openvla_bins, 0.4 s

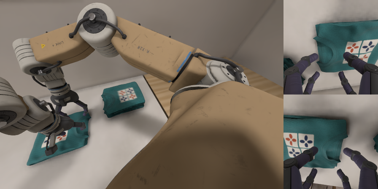R -325 103 468, -4 78 62, 93 -19 30, 56, tips 0 -36 146, 0 36 147. L -306 160 416, -16 49 86, -93 20 -29, 55, tips 0 36 146, 0 -36 147. Base. Head -54 49. Camera 498, 0 -65 -76

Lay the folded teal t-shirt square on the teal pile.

128 128 128 128 128 128 114 128 128 128 128 128 128 131 127 132 127 127 129 112 128 128 128 128 128 128 128 128 128 128 128
